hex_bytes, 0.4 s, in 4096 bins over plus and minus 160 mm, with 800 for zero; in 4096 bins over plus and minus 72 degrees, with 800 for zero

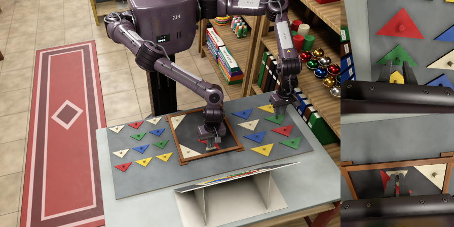R 123 1092 793, 0 100 0, -97 0 -24, 6. L 468 1097 973, 0 100 0, -97 0 -24, 24. Base. Camera 1153, -4 74 67, 100 5 0

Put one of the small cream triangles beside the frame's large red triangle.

7F6822800800800800F0D7F88157FB800800800C7A800800800
